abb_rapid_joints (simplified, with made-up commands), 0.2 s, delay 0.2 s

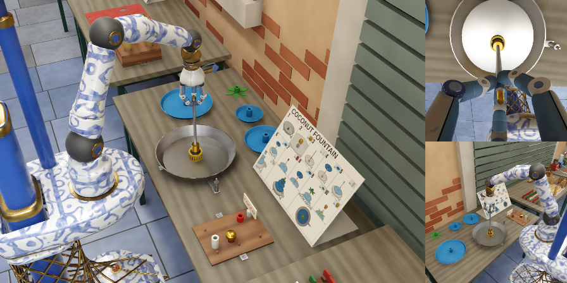R joints -34 22 -16 99 7 60 134, 482 169 1021, 1 0 -100, -47 -88 -1, 6, tips 0 -7 144, 13 3 146, -7 11 146. Torso joints 541. Base. Camera -18 -1133 2046, 30 69 -66, 91 -41 0
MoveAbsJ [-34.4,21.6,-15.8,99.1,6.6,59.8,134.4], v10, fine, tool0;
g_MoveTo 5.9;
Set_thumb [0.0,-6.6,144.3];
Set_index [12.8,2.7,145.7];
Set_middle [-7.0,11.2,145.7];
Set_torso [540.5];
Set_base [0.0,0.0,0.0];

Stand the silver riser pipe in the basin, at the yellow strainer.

MoveAbsJ [-46.6,23.6,-31.4,99.0,13.5,60.7,172.6], v400, fine, tool0;
g_MoveTo 0.2;
Set_thumb [0.0,4.0,138.0];
Set_index [-7.2,-3.7,134.8];
Set_middle [6.8,-7.1,134.5];
Set_base [0.0,-0.1,0.0];
